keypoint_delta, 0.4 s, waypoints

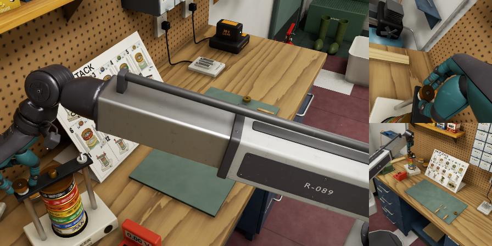R -331 554 474, 2 100 0, -95 1 -33, 27, tips 15 25 122, 24 66 123, 6 68 123, -8 32 78, -18 32 70. Base. Camera 794, 0 64 77, 100 0 0

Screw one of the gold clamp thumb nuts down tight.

R501500501476500467519499531t501515496i499495499m500493498r500498494l502499495 B500500500
